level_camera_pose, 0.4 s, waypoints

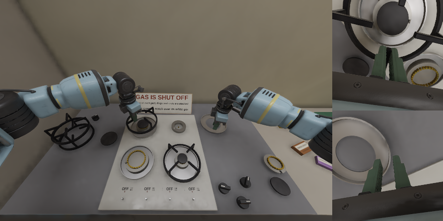R 270 489 395, 1 100 0, -30 0 -95, 20. L -165 434 397, 0 100 1, 71 0 -70, 7. Base. Head 0 44. Camera 553, 0 69 73, 100 0 0
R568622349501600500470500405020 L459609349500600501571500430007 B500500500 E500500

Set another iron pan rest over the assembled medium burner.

R568623349501600499470500405020 L459608350501600501571500430000 B499501497
